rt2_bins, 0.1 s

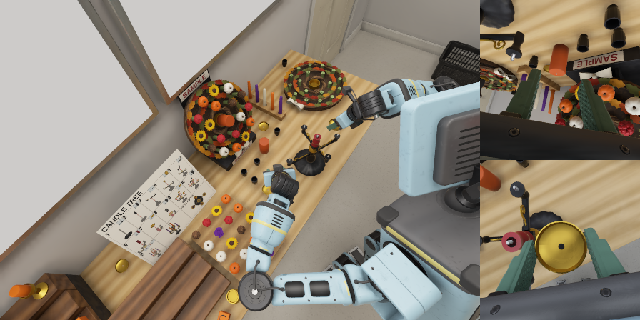R 538 -43 277, 41 4 -91, 7 -100 -1, 57. L 532 253 203, 58 -27 -77, 42 91 0, 45. Base. Camera 200 515 1113, 44 -16 -88, -53 -84 -11

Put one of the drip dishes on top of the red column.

0 130 142 126 128 128 128 147 128 128 128 128 128 128 151 128 128 128
